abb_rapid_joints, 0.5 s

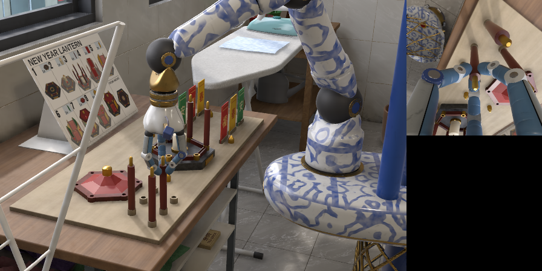R joints -45 25 -14 97 7 59 41, 446 266 128, 0 0 -100, 98 -20 0, 11, tips 0 -13 146, 12 7 146, -12 7 147. Torso joints 466. Base. Camera 187 1442 671, 14 -92 -36, -99 -16 3
MoveAbsJ [-44.9,25.2,-13.5,96.7,6.8,58.9,40.6], vmax, fine, tool0;
g_MoveTo 11.2;
Set_thumb [0.0,-12.7,146.3];
Set_index [12.2,7.1,146.4];
Set_middle [-12.2,6.8,146.6];
Set_torso [465.6];
Set_base [0.0,0.0,0.0];

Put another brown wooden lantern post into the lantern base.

MoveAbsJ [-43.9,22.3,-14.0,95.0,6.1,63.4,39.7], vmax, fine, tool0;
g_MoveTo 0.0;
Set_thumb [0.0,-3.9,141.9];
Set_index [0.9,0.8,139.9];
Set_middle [-1.0,0.6,140.1];
Set_base [0.1,0.0,0.0];
